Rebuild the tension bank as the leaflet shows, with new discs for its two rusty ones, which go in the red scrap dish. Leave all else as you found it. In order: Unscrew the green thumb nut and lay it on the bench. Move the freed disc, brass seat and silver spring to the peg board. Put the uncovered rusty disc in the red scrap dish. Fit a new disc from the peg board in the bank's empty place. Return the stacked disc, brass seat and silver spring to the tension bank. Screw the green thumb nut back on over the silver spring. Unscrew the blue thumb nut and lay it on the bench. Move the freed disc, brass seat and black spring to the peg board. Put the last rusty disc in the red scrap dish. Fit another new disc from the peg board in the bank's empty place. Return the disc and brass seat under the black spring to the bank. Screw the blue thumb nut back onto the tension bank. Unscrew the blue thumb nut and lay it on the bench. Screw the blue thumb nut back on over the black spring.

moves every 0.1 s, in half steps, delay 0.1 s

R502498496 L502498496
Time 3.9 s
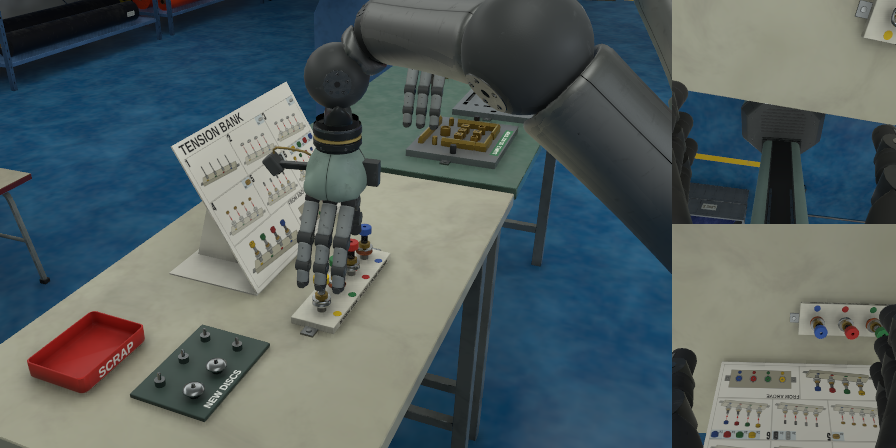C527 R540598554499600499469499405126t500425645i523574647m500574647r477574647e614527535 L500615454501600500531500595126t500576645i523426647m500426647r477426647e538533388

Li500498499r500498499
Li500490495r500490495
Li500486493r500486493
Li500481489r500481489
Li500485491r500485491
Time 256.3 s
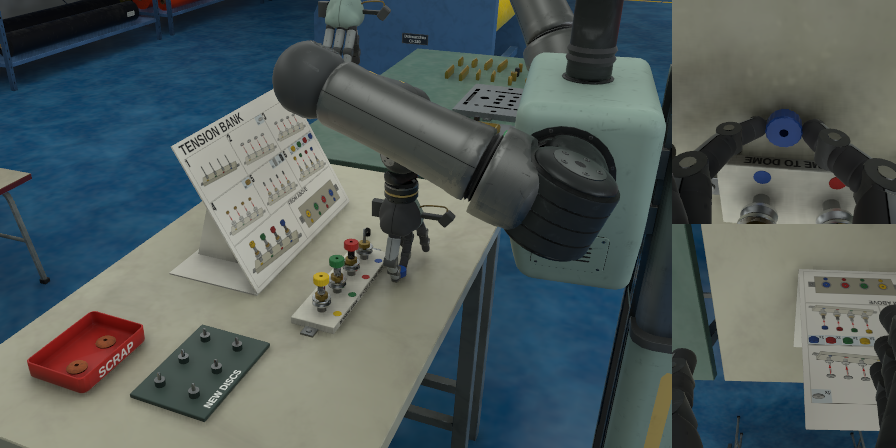C527 R504598623499600499469499405126t500425645i523574647m500574647r477574647e577527604 L528670535502600502459503409025t500522645i523413641m500480647r477412640e492564477

L501498498t500504500m500497500
Lt500505500i500495497m500495500r500495497
Lt500503499i500490493m500496499r500490493
L501494498i500488491r500489492
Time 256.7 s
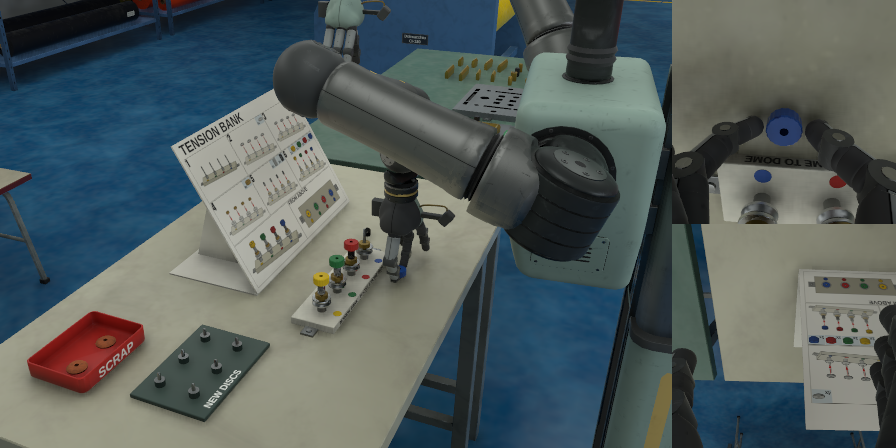C527 R504599623500600499469499405126t500425645i523574647m500574647r477574647e577527604 L528670535502600502459503409032t500526645i523409638m500476647r477408637e492564477

L501480498i500490492r500491493
L502468496r500494495
L502466496i500496497r500496497
L501472498
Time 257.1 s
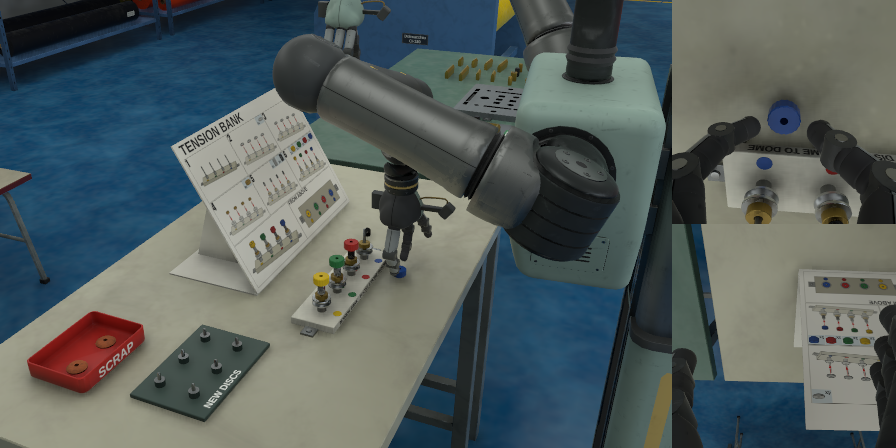C527 R504599623500600499469499405126t500425645i523574647m500574647r477574647e577527604 L528664535502600503459503409033t500526645i523399630m500475646r477398630e492561475

L501486498i500499499r500499499
hold
hold
Lr500497497
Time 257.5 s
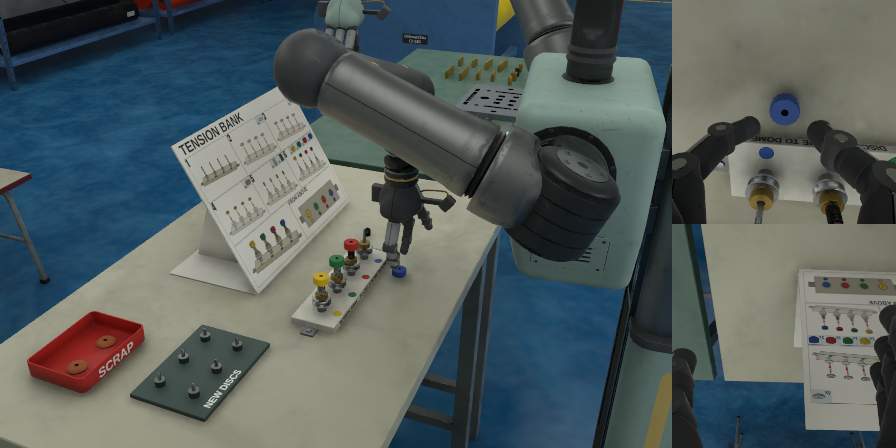C527 R504599623500600499469499405126t500425645i523574647m500574647r477574647e577527604 L527662535502600502459503409033t500526645i523398629m500475646r477400632e492560475

hold
Lt500505502m500496502
Lt500516504m500481504
Lt500535504m500464503
Lt500541500m500459498
Lt500536496m500470496
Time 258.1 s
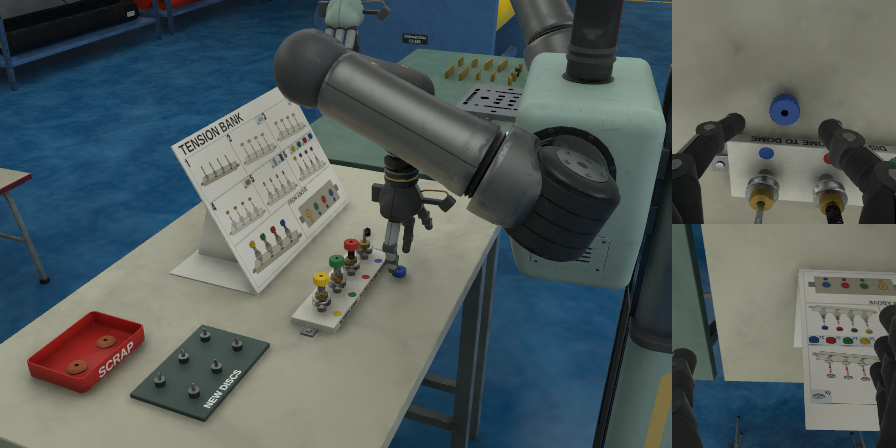C527 R504599623500600499469499405126t500425645i523574647m500574647r477574647e577527604 L527662535502600502459503409066t500541649i523398629m500456651r477399631e492560475

Lt500521495m500484496
hold
hold
L499484508
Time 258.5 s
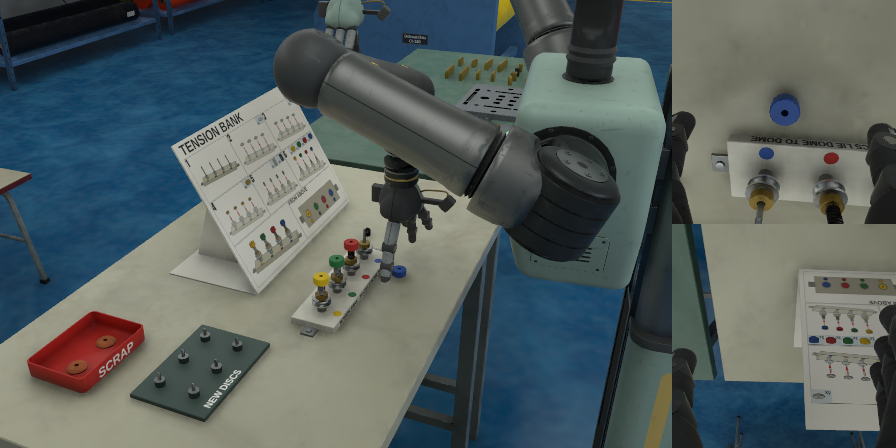C527 R504599623500600499469499405126t500425645i523574647m500574647r477574647e577527604 L527662535502600502459503409126t500573646i523398629m500427647r477399631e492560475

L495470522502506501500t500499500m500501500r500498498
L488476545503538503500t500496500m500505500e520476519
L481492566507572505500t500492500m500508500e532478537
L476500590508590506500t500490500m500510500
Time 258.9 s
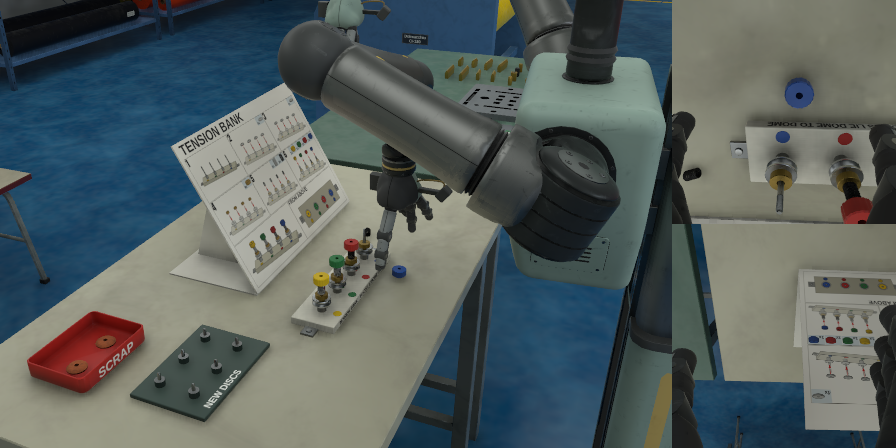C527 R504598623499600500469499405126t500425645i523574647m500574647r477574647e577527604 L525658542501600504441504419124t500572646i523398629m500430647r477400631e497556480

L471500607511596505500t500490499m500510499
L467498610512598503500t500492499m500510499
L469500606513594501500t500505500m500510500e544504555
L476508579511572500500m500510500
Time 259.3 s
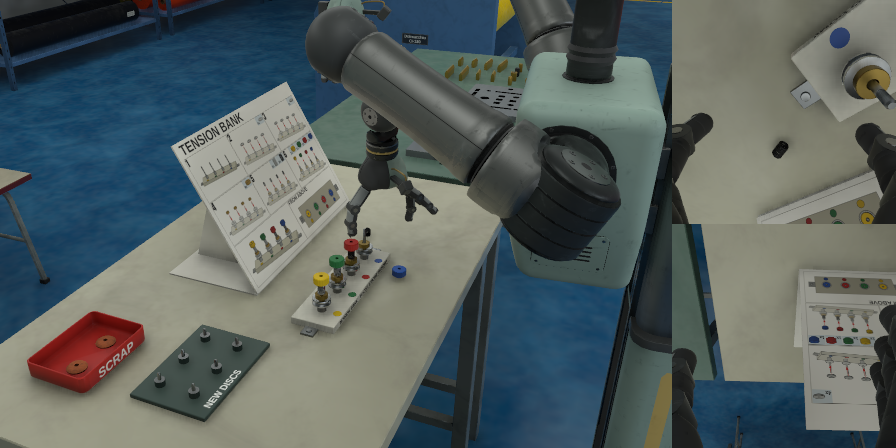C527 R504599623499600499469499405126t500425645i523574647m500574647r477574647e577527604 L520659563503600509405506470102t500562645i523398629m500442646r477400632e504556489

L486518548509548499500m500511500e514528530
L495532522504524500500m500512496e495542517
L498540504m500512491
L501526498502500501500m500511487
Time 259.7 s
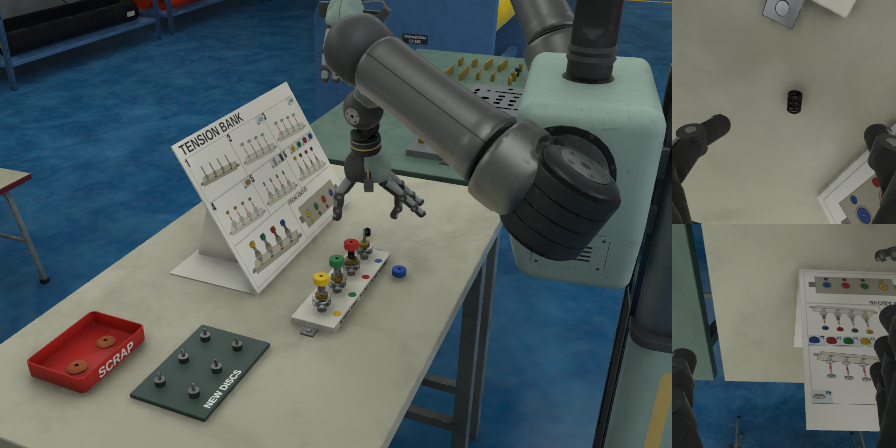C527 R504598623499600499469499405126t500425645i523574647m500574647r477574647e577527604 L516663576508599512401507509096t500570645i523398629m500456646r477400632e508561496

Lm500510488
Lm500509493
Lm500509497
L502498496m500506499
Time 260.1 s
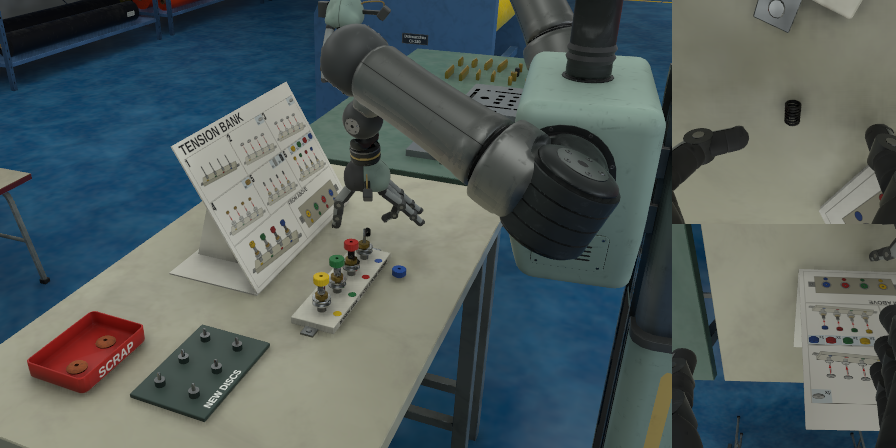C527 R504599623499600499469499405126t500425645i523574647m500574647r477574647e578527604 L516666576508599513401507509081t500571645i523398629m500471631r477400632e507563497

Lm500505500
Lt500494500m500501499
Lt500486500i500503503m500504498r500499499
Lt500489500i500499500m500502500r500497497
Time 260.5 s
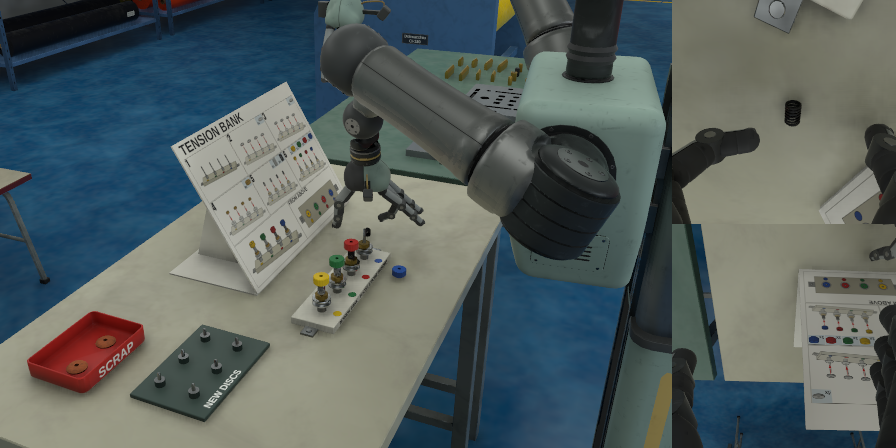C527 R504599623500600499469499405126t500425645i523574647m500574647r477574647e577527604 L516667576508599513401507509073t500567645i523398629m500477630r477400632e507563497

Lt500490500m500503501r500497497
Lt500491499m500501501
Lt500490499
Lt500489498i500499499
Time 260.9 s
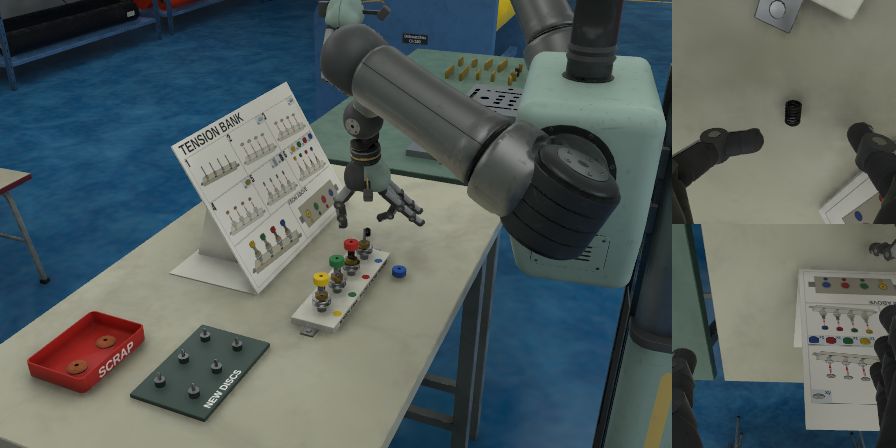C527 R504599623500600499469499405126t500425645i523574647m500574647r477574647e577527604 L516667576508599513401507509058t500555645i523398630m500479631r477401632e507563497

Lt500494500
hold
Lt500501501
Lt500502501
Lt500511501i500499499m500503499r500497497
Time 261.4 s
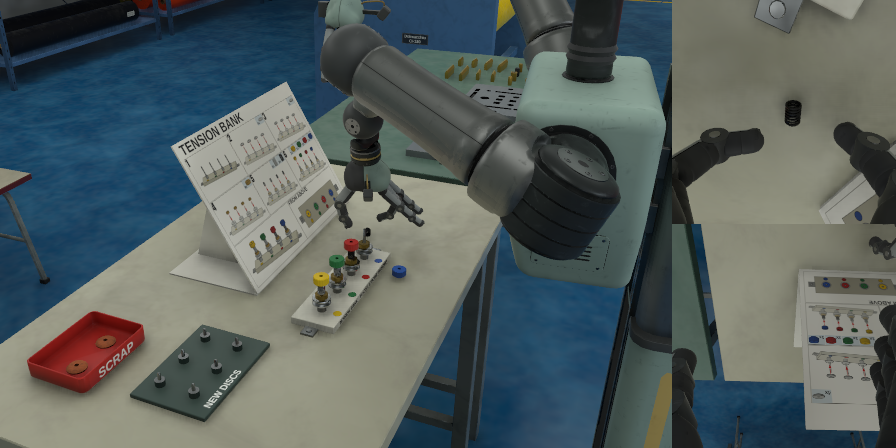C527 R504599623500600499469499405126t500425645i523574647m500574647r477574647e577527604 L516667576508599513401507509050t500547645i523399631m500479631r477401632e507563497

Lt500514500m500501500
Lt500508500i500498498
Lt500500499m500499500
Lt500497500m500499500r500496496
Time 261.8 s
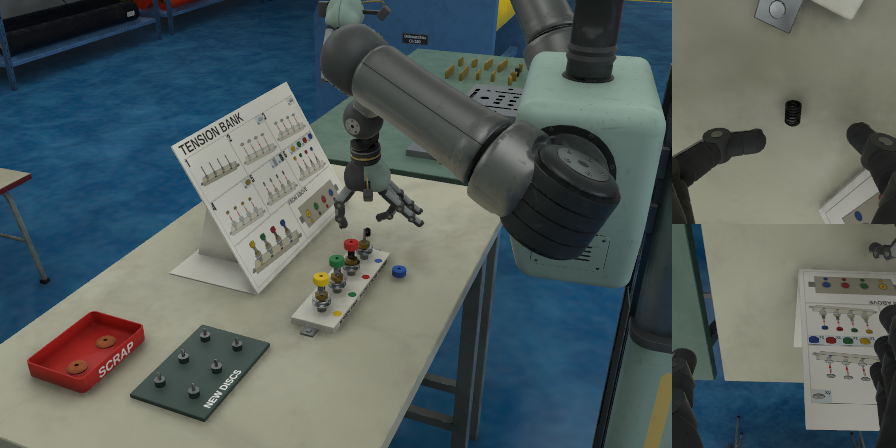C527 R504599623500600499469499405126t500425645i523574647m500574647r477574647e577527604 L516667576508599513401507509059t500557645i523400631m500480630r477402633e507563497

hold
Lt500497500
Lt500496500
Lt500496500
hold
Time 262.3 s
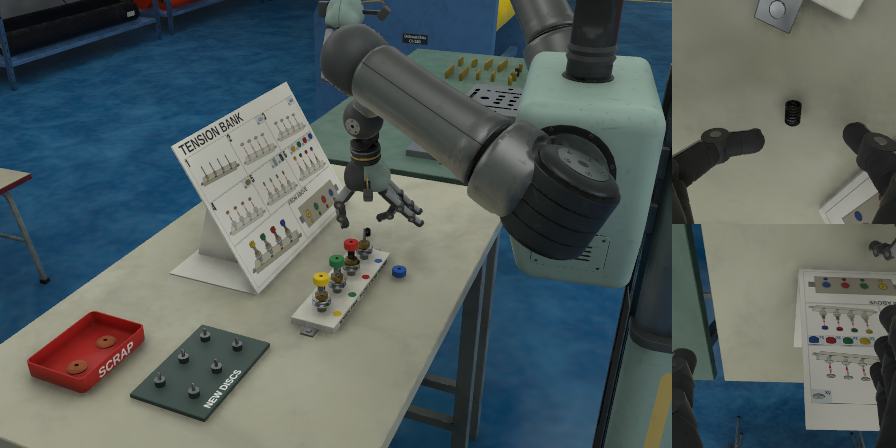C527 R504599623500600499469499405126t500425645i523574647m500574647r477574647e577527604 L516667576508599513401507509055t500552645i523399631m500480630r477402633e507563497

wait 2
Li500498498
hold
Lt500510500m500502499r500496496
Lt500507501i500501500m500504499r500499499
Li500503502m500504499r500501501
Li500503503r500502501
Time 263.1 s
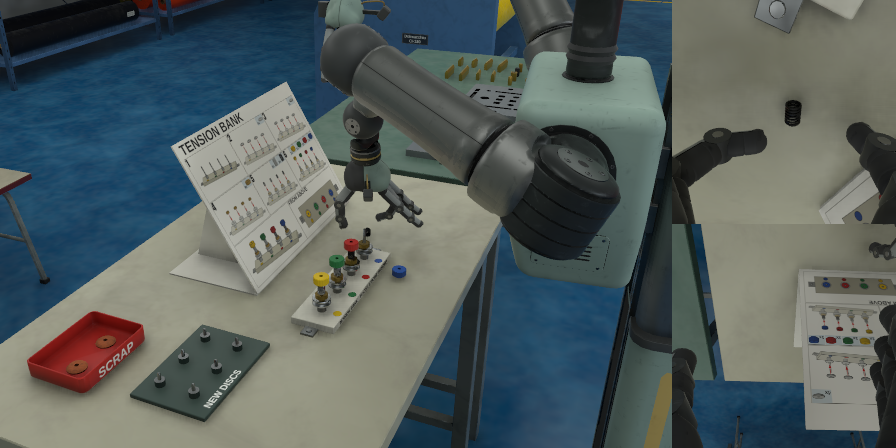C527 R504599623500600499469499405126t500425645i523574647m500574647r477574647e577527604 L516667576508599513401507509057t500557646i523404635m500483630r477404635e507563497

Li500501501r500502501
Li500500499r500502501
Li500501501r500506504
Li500502501r500507504
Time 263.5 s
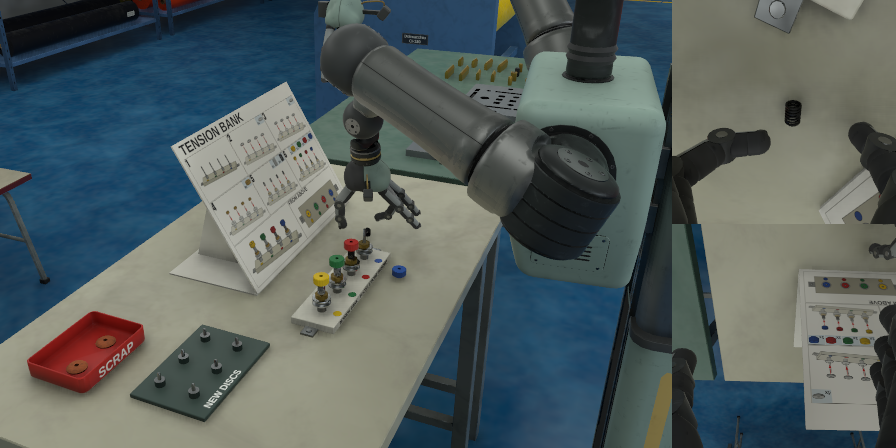C527 R504599623500600499469499405126t500425645i523574647m500574647r477574647e577527604 L516667576508599513401507509056t500558646i523406636m500484629r477407637e507563497

Li500504503r500506504
Li500501501
Lr500502501
hold
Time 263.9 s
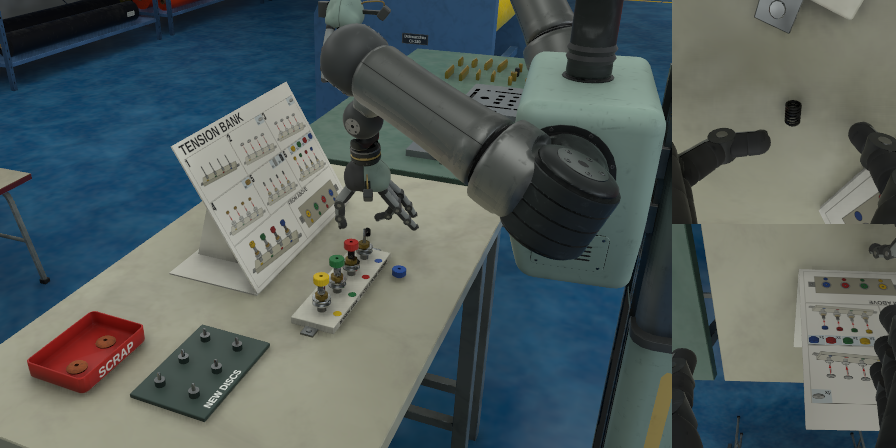C527 R504599623500600499469499405126t500425645i523574647m500574647r477574647e577527604 L516667576508599513401507509056t500558646i523410639m500484629r477412640e507563497

hold
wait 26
Lt500507499i500493494m500498501r500487492
Lt500503499i500490492r500484488
Lt500499499r500487490
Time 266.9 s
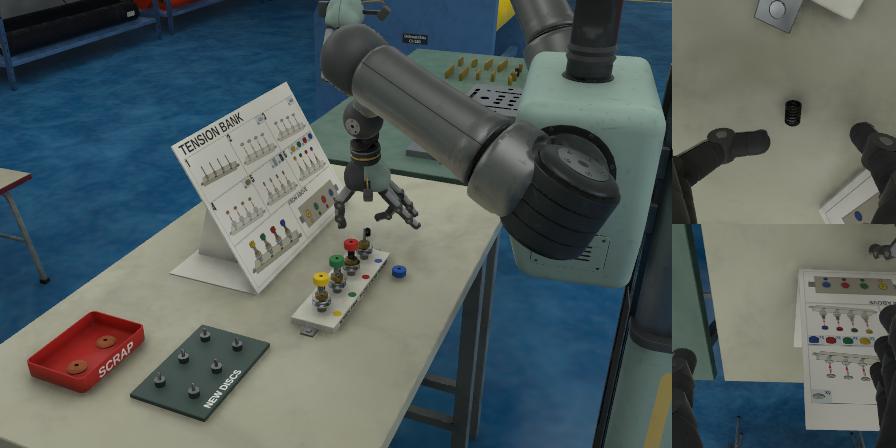C527 R504599623500600499469499405126t500425645i523574647m500574647r477574647e577527604 L516667576508599513401507509060t500560646i523405636m500483630r477407637e507563497

Lt500493499
hold
Lt500494500
Lt500495500
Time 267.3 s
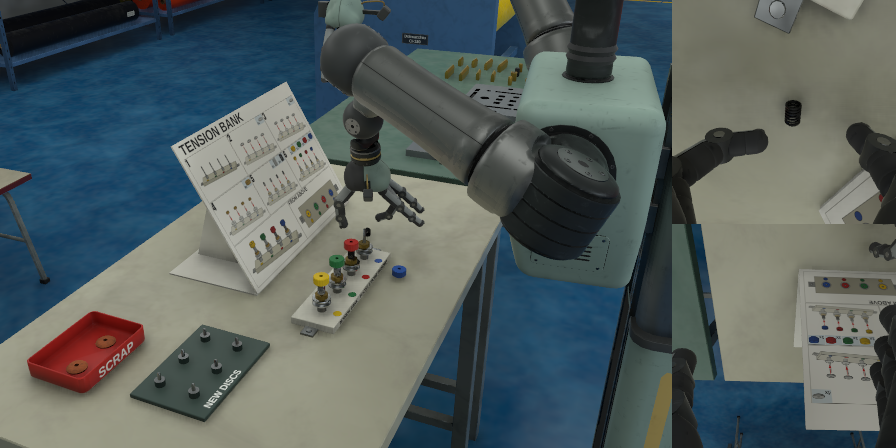C527 R504599623500600499469499405126t500425645i523574647m500574647r477574647e577527604 L516667576508599513401507509055t500555645i523399631m500482630r477398629e507563497

Lt500495500
hold
Lt500499500
hold
Lt500501500
Lt500502500
Lt500511501m500501500
Lt500508501i500501501m500504498r500504503
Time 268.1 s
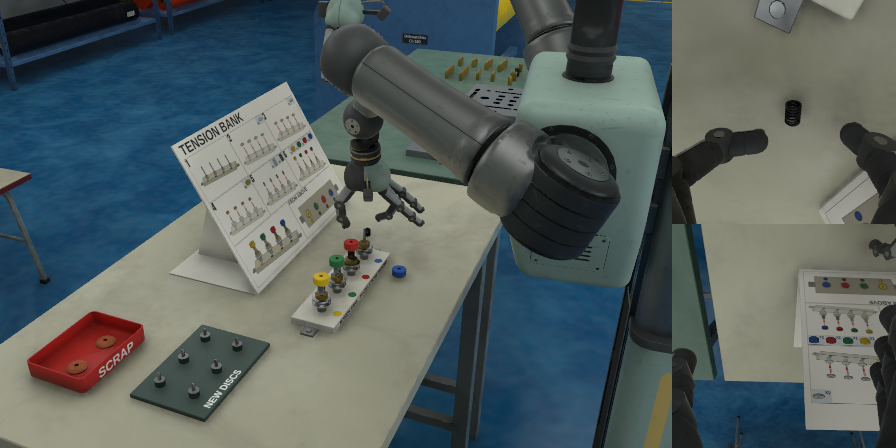C527 R504599623500600499469499405126t500425645i523574647m500574647r477574647e577527604 L516667576508599513401507509054t500553645i523399630m500482630r477398629e507563497

Li500504503r500505505
Li500505504m500503499r500506505
Li500505504m500501500r500506505
Li500506504r500505504
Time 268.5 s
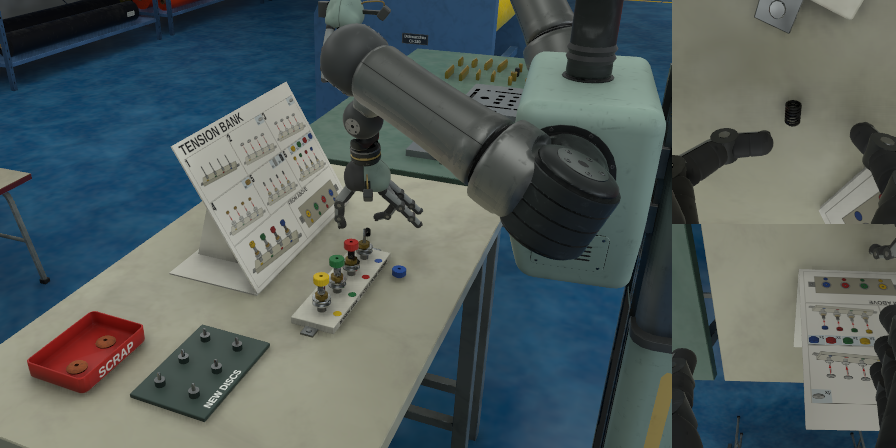C527 R504599623500600499469499405126t500425645i523574647m500574647r477574647e577527604 L516667576508599513401507509056t500559646i523404634m500486629r477406636e507563497

Li500505504
Li500505503
hold
Li500501501
Li500503502r500499499
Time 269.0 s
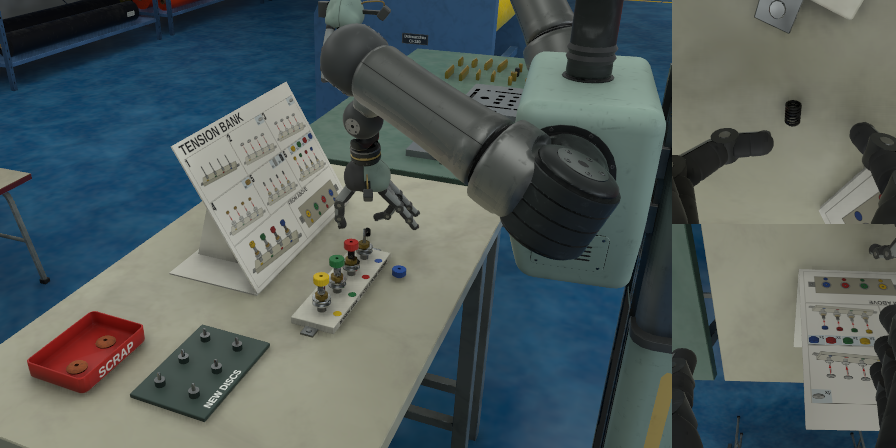C527 R504599623500600499469499405126t500425645i523574647m500574647r477574647e577527604 L516667576508599513401507509055t500559646i523410639m500486629r477408638e507563497

Li500502501
Li500499499
Li500500499
Li500502501
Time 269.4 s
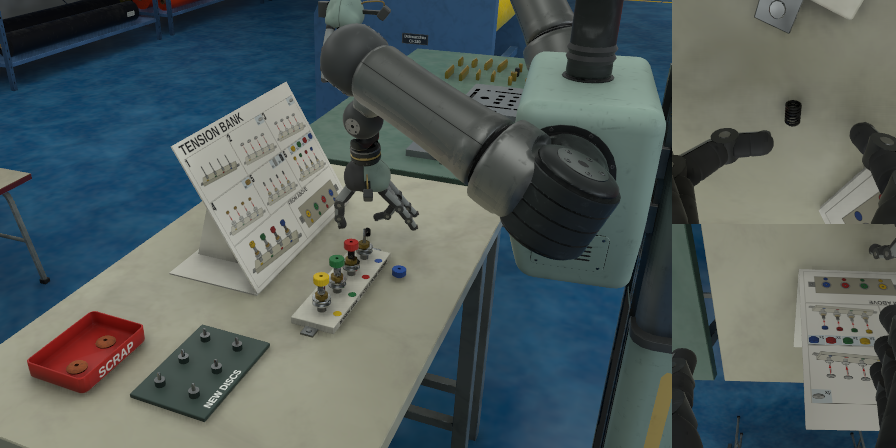C527 R504599623500600499469499405126t500425645i523574647m500574647r477574647e577527604 L516667576508599513401507509055t500559646i523412639m500486629r477410639e507563497

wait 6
Lr500496497
Lt500498500i500496498m500493506r500493495
Lt500495500i500489493m500482513
Lt500493499i500487491m500471515r500489491
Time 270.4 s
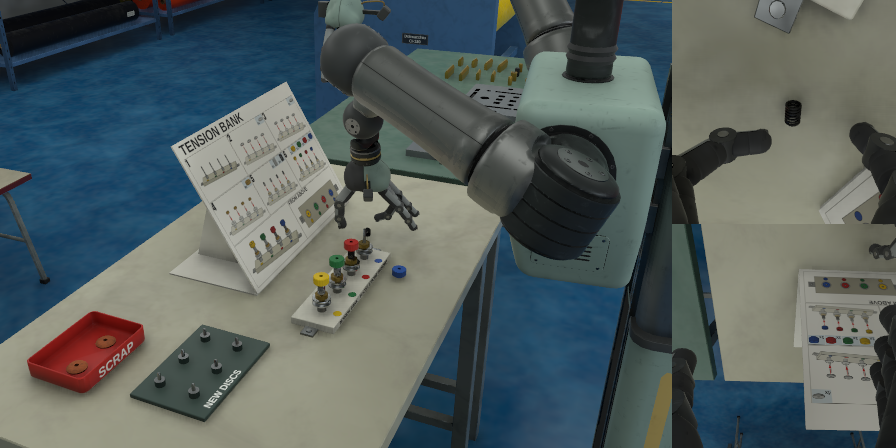C527 R504599623500600499469499405126t500425645i523574647m500574647r477574647e577527604 L516667576508599513401507509058t500558646i523410639m500482633r477407637e507563497

Lm500471511
Li500495495r500496496
Lt500508500i500496497m500501497r500497497
Lt500506500m500511491
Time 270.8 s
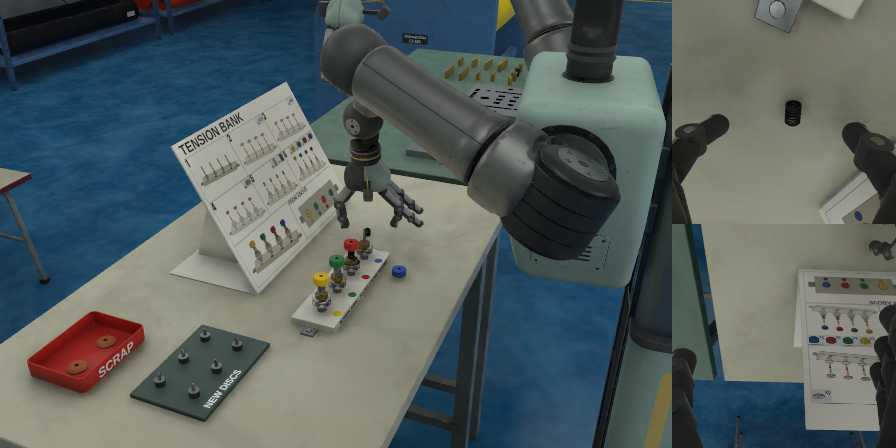C527 R504599623500600499469499405126t500425645i523574647m500574647r477574647e577527604 L516667576508599513401507509084t500554645i523401632m500453646r477401632e507563497

Lt500501499m500512488
Lt500494499m500510488
Lt500491500m500509493
Lt500489499m500510497
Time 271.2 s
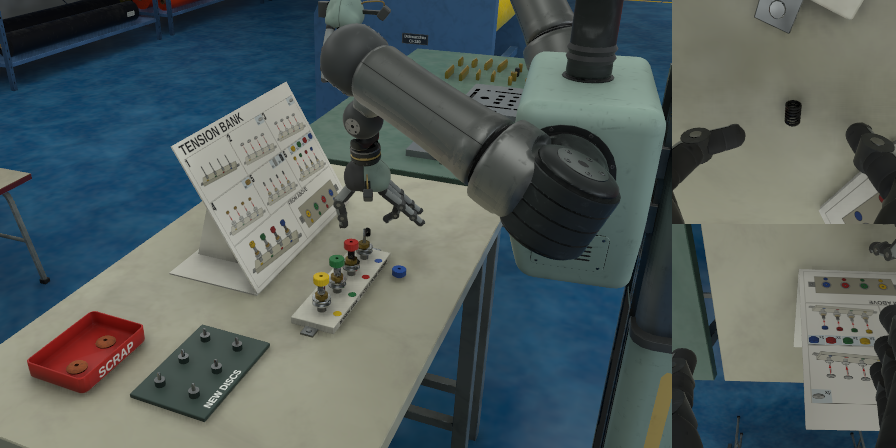C527 R504599623500600499469499405126t500425645i523574647m500574647r477574647e577527604 L516667576508599513401507509066t500553645i523398629m500469632r477401632e507563497

Lt500488494m500510499
Lt500488490m500506499
Lt500493492m500505500
Lt500494491
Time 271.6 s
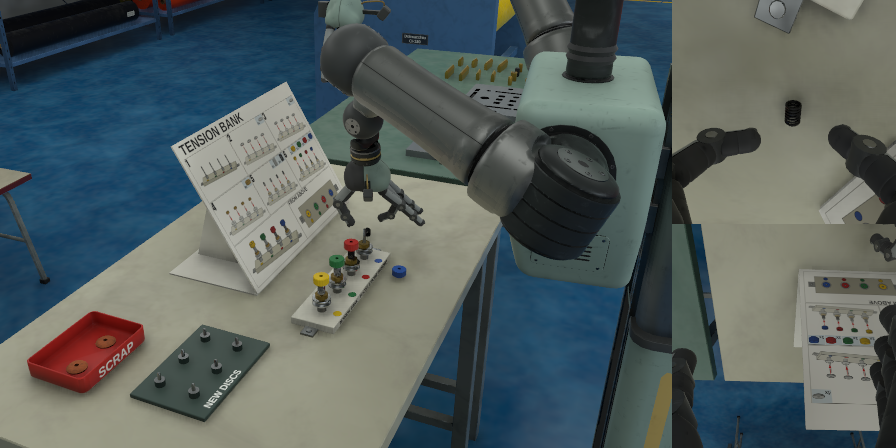C527 R504599623500600499469499405126t500425645i523574647m500574647r477574647e577527604 L516667576508599513401507509043t500538637i523398629m500478631r477401632e507563497

Lt500493492m500502500
Lt500492494
Lt500490498
Lt500492500
Lt500497500m500501499
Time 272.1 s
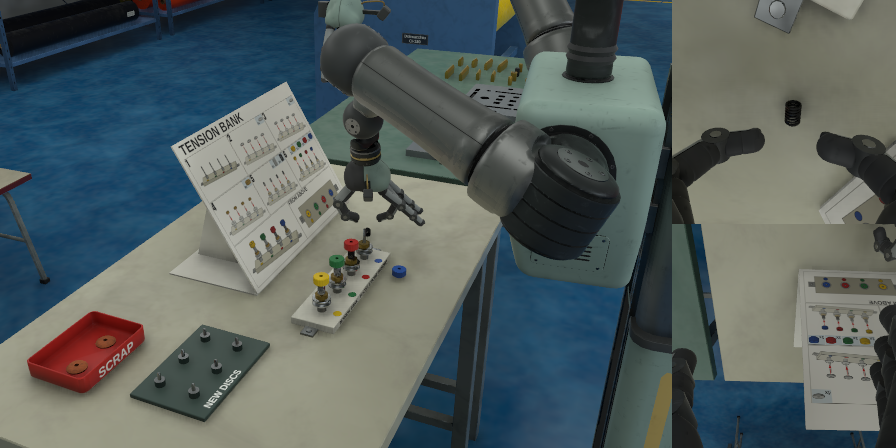C527 R504599623500600499469499405126t500425645i523574647m500574647r477574647e577527604 L516667576508599513401507509032t500530629i523398629m500480631r477401632e507563497

Lt500498499i500503503m500504498r500499499
Lt500499500i500500499m500499500r500497497
Lt500496500m500499501
Lt500498500i500500499m500501500r500497497
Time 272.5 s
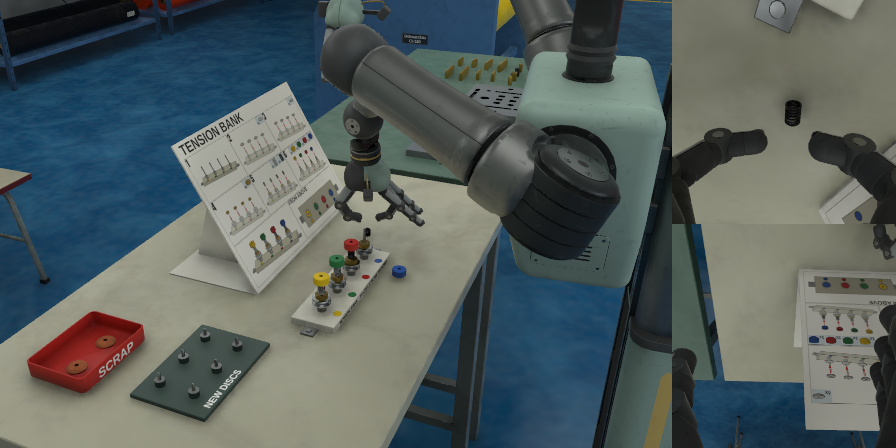C527 R504599623500600499469499405126t500425645i523574647m500574647r477574647e577527604 L516667576508599513401507509026t500525629i523399631m500481630r477402633e507563497

Lt500497500m500499500r500497498
Li500498498
Lt500499500i500498498r500496496
Li500495496
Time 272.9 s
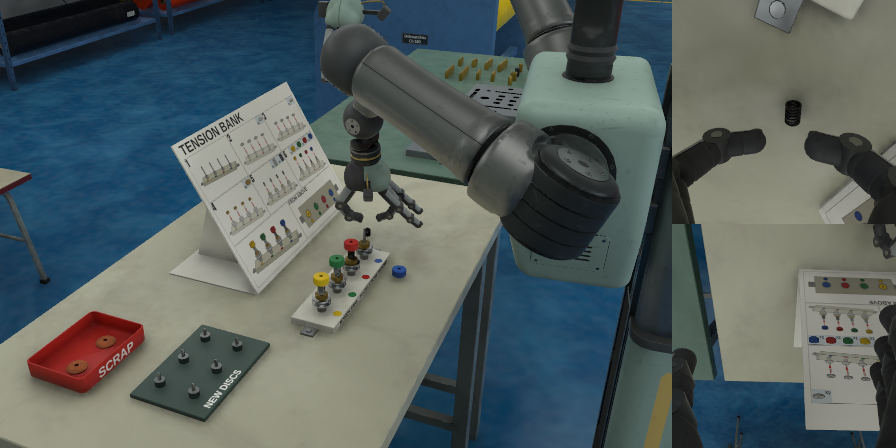C527 R504599623500600499469499405126t500425645i523574647m500574647r477574647e577527604 L516667576508599513401507509025t500522629i523403634m500480630r477400631e507563497

L501500498
L499512497500494500500i500494494
L496524498500488500500i500497497
L496526498500490500500i500497497
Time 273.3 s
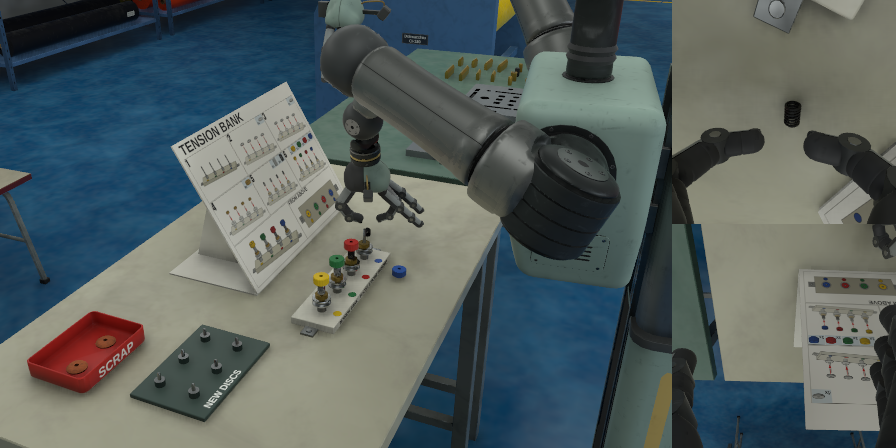C527 R504598623499600499469499405126t500425645i523574647m500574647r477574647e577527604 L515669576508599513400507506025t500522629i523399631m500479630r477398629e507566497

L499522497
L502514496
hold
hold
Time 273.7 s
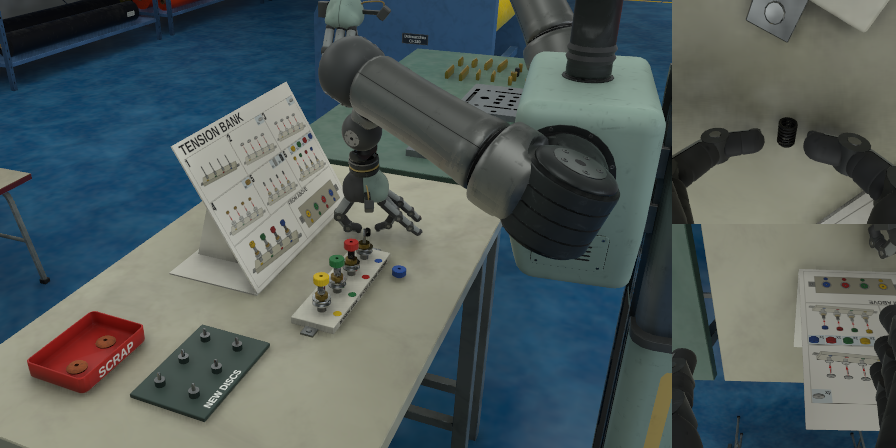C527 R504599623500600499469499405126t500425645i523574647m500574647r477574647e577527604 L515673576507599513400507503025t500522629i523400631m500479630r477398629e506568498

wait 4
L499496497
hold
L501498498
hold
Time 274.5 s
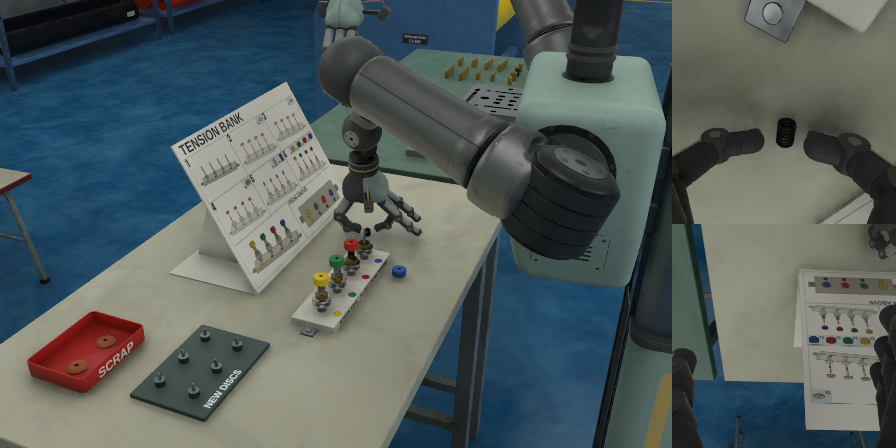C527 R504599623500600499469499405126t500425645i523574647m500574647r477574647e577527604 L515673576507599513400507503025t500522629i523399631m500479630r477398629e506568498

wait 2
L501502498
Le496516500
L502502496
L502502496e496514500
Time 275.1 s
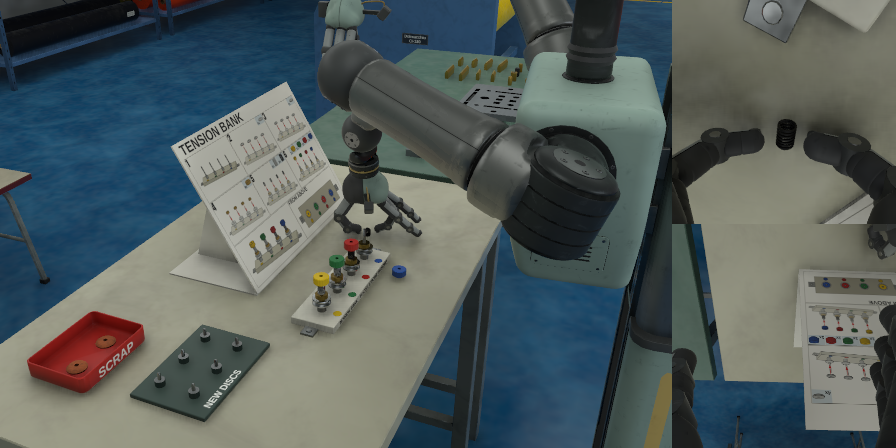C527 R504599623500600499469499405126t500425645i523574647m500574647r477574647e577527604 L515673576507599513400507503025t500522629i523399631m500479630r477398629e505570498

L503504497e496514500
L503504499
L501502498
L502502496
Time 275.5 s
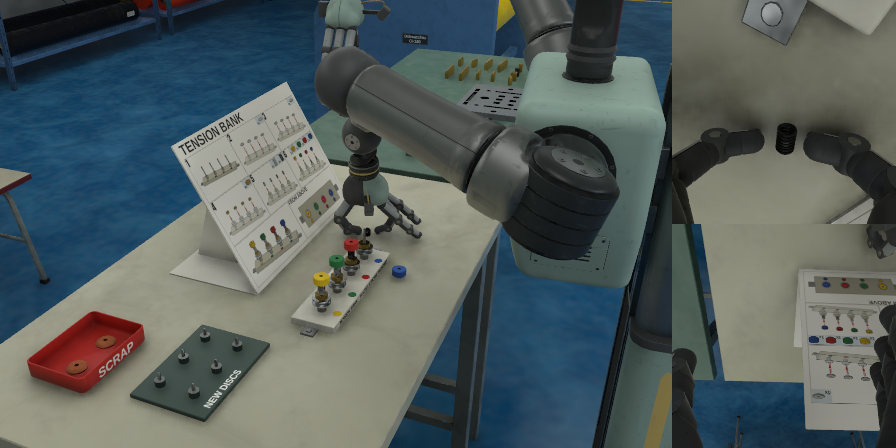C527 R504598623499600499469499405126t500425645i523574647m500574647r477574647e577527604 L515674576507599513400507503025t500522629i523399631m500479630r477398629e505571498

L502504496
L501498498
hold
hold
L502498496
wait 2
Lt500499500i500498498m500502500
Lt500495500m500505500
hold
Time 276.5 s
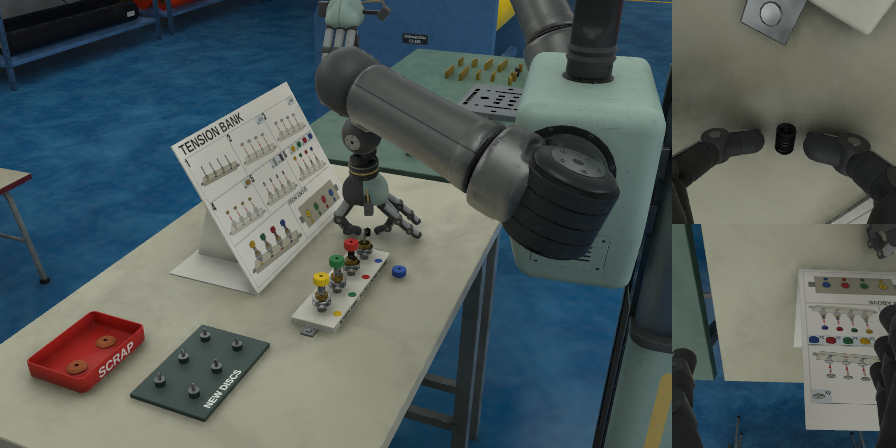C527 R504599623500600499469499405126t500425645i523574647m500574647r477574647e577527604 L515674576507599513400507503023t500522629i523400631m500480630r477398629e505571498

Lm500505500
Lt500497500m500505500
Lt500497500m500505500
Lt500497500m500505500
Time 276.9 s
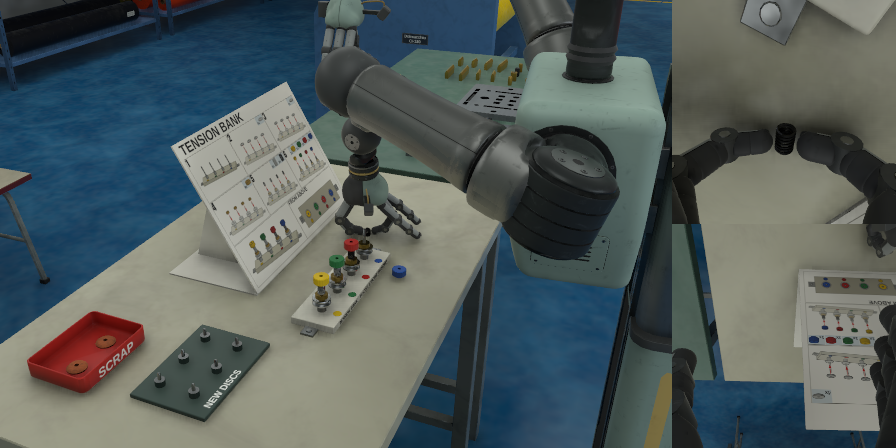C527 R504599623500600499469499405126t500425645i523574647m500574647r477574647e577527604 L515674576507599513400507503013t500517629i523400632m500486630r477398629e505571498

Lt500496500m500505500
Lt500500499m500501499
L502500496t500499498i500499499m500504497r500503503
Lt500498498i500503502r500506505
